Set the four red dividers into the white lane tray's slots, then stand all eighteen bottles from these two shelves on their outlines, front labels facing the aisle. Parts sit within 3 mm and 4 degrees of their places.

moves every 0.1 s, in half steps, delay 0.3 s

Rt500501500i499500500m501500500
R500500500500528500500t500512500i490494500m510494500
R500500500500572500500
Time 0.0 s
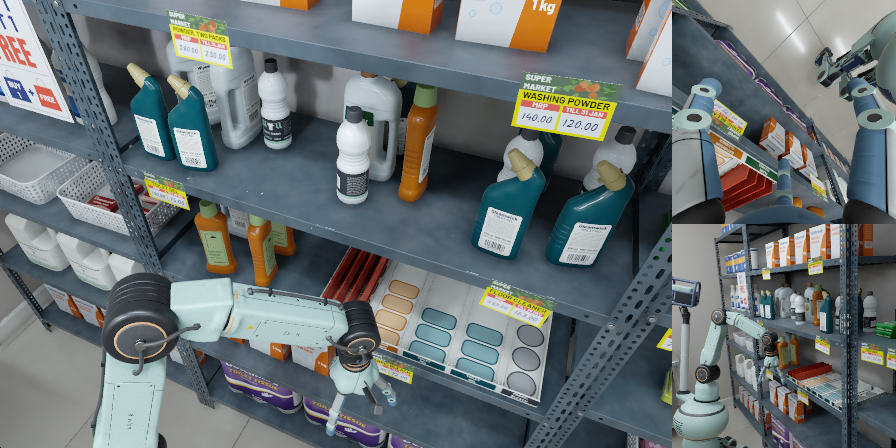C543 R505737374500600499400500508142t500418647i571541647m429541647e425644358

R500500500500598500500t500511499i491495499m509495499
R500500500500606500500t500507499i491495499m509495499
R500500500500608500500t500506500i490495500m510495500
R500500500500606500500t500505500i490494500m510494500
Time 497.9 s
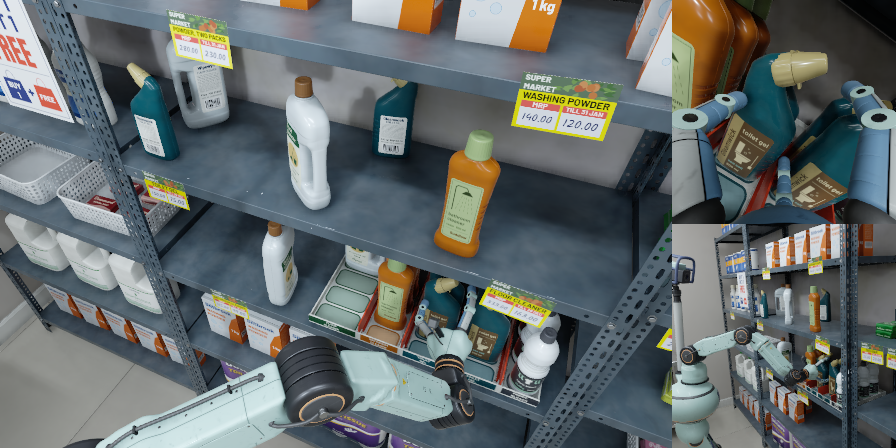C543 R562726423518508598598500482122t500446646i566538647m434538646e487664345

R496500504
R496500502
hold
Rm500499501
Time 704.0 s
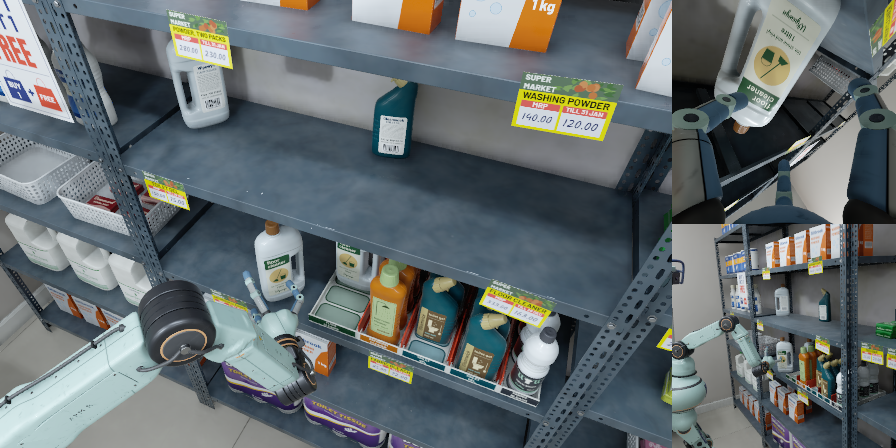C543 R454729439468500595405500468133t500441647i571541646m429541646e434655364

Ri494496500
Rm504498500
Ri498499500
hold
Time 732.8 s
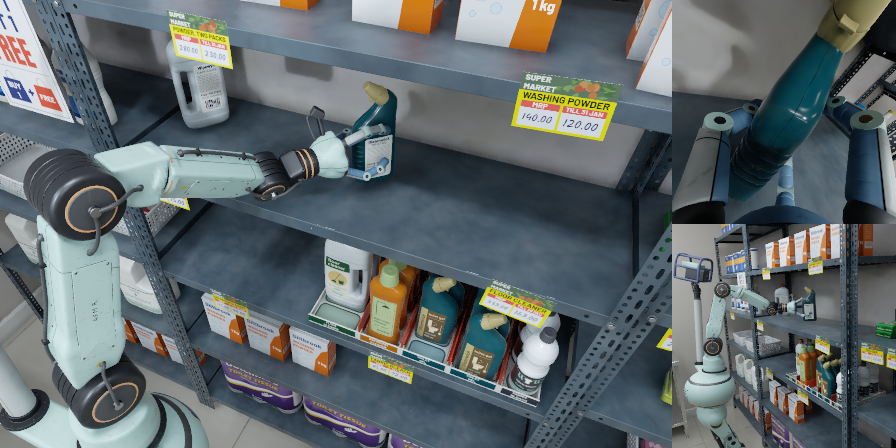C543 R516639466586500551551499414064t500467651i537523646m463524647e406603379

R482496458500476500500
R483498456500474500500
R479498451500472500500
R475498449500468500500
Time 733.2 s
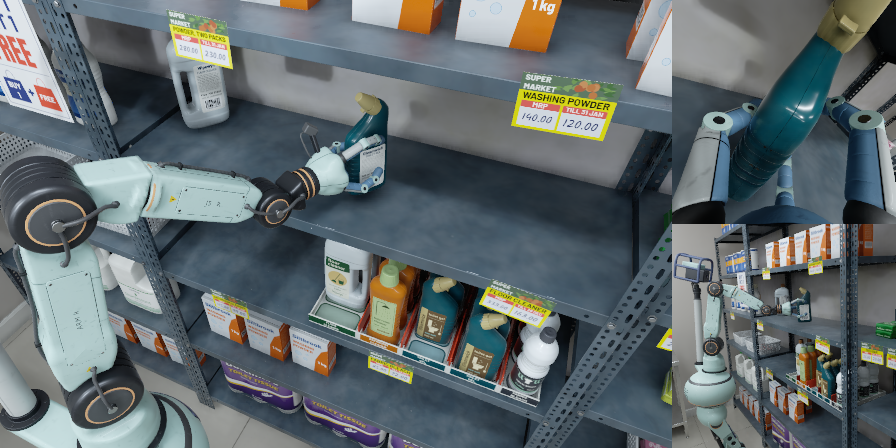C543 R512640457576500565565499424064t500466651i537523646m463523647e401601372

R474498443500466500500
R475500439500464502500
R475500439500462502500
R473500439500460500500
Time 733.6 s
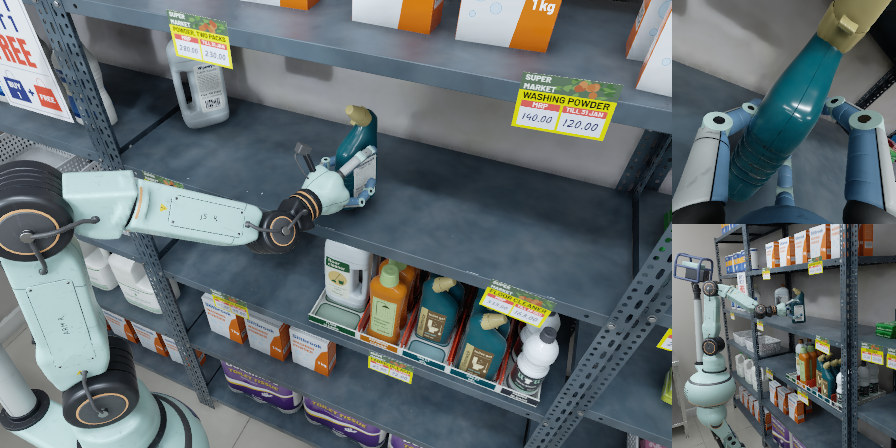C543 R507640446561501580580498439064t500466651i537522646m463523647e397601369

R473498437500462500500
R475496439502462500500
R473496439502462498500
R475498439502462498500
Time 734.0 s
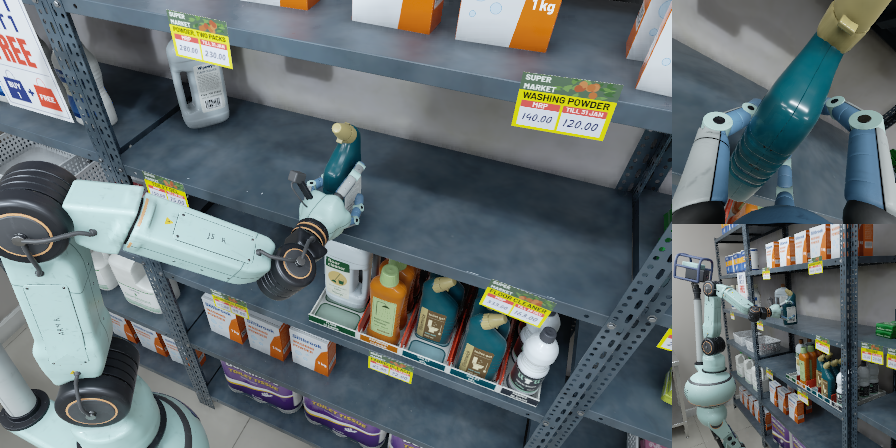C543 R500641433536502593593499464064t500466651i537522646m463523647e400601368

R476496441500462500500
R478496445500464500500
R482496458502472498500
R487498472502482498500
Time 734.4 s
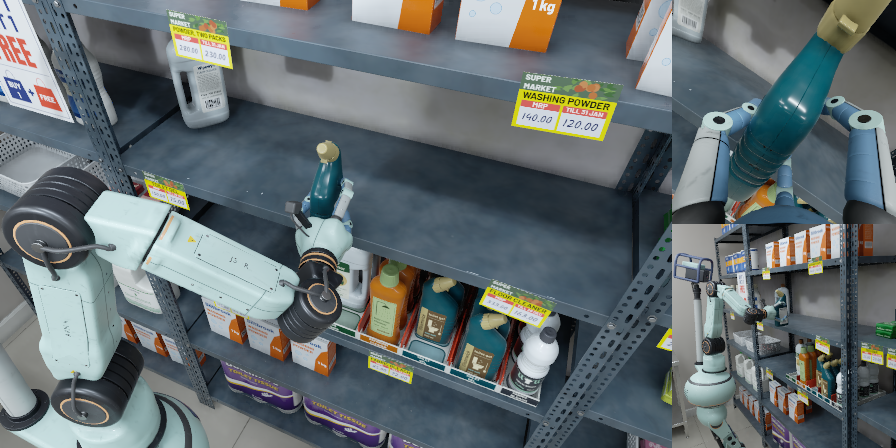C543 R493642419509502600600499491064t500466651i537522646m463523647e410602366

R493498487502490500500
R498496496
hold
hold
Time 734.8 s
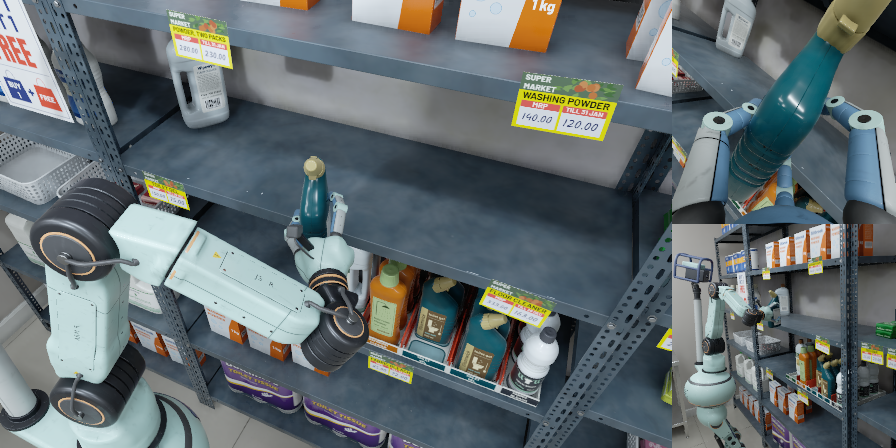C543 R488642410489503599599500511064t500466651i537522646m463523647e418604364

B499500500
B494496500
B484490500
B472482499
